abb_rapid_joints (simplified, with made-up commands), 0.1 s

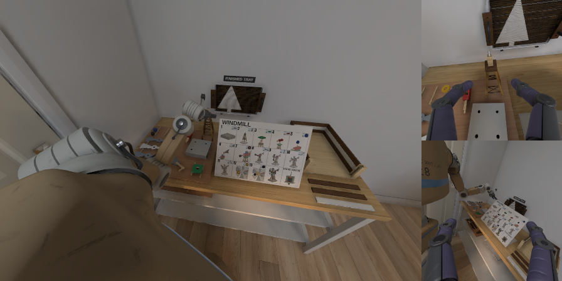R joints 41 58 -15 86 -81 54 106, 383 -260 367, 5 100 -7, 95 -3 30, 126, tips 0 -74 146, 0 74 147. L joints 17 25 18 105 -2 -75 110, 504 584 231, 65 50 -57, 58 -81 -5, 70, tips 0 44 146, 0 -43 147. Torso joints 517. Base. Head 48 41. Camera 76 62 634, 50 56 -66, 74 -67 0
T_ROB_R: MoveAbsJ [40.9,57.7,-14.7,86.3,-81.0,53.6,105.9], v10, fine, tool0;
T_ROB_R: g_MoveTo 126.1;
T_ROB_R: Set_thumb [0.0,-74.4,146.1];
T_ROB_R: Set_index [0.0,73.6,146.7];
T_ROB_L: MoveAbsJ [17.2,25.1,17.8,104.8,-1.6,-75.4,109.8], v10, fine, tool0;
T_ROB_L: g_MoveTo 70.0;
T_ROB_L: Set_thumb [0.0,43.8,146.2];
T_ROB_L: Set_index [0.0,-42.9,146.6];
Set_torso [516.5];
Set_base [0.0,0.0,0.0];
Set_head [48.0,40.9];

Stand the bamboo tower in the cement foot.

T_ROB_L: MoveAbsJ [18.7,25.3,16.8,100.3,0.3,-72.6,111.1], v200, fine, tool0;
T_ROB_L: Set_thumb [0.0,43.4,146.3];
T_ROB_L: Set_index [0.0,-42.3,146.5];
Set_base [-0.3,0.1,0.0];
